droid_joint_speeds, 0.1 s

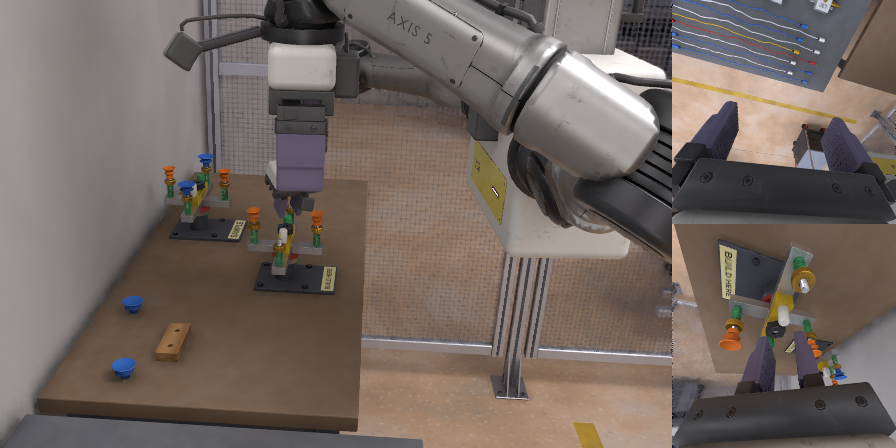R joints 85 55 -102 130 -115 95 -38, 406 -276 1045, 15 -31 -94, 91 42 0, 24. L joints 154 71 -123 106 116 -112 34, 380 440 1387, 0 0 -100, 0 -100 0, 94. Torso joints 442. Base. Camera 379 1058 1592, -5 -92 -40, -100 4 4

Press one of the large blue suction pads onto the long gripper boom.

[0.00, 0.00, 0.00, 0.00, 0.00, 0.00, 0.00, 0.74, 0.00, 0.00, 0.00, 0.00, 0.00, 0.00, 0.00, 0.00, 0.000, 0.000, 0.000, 0.01]
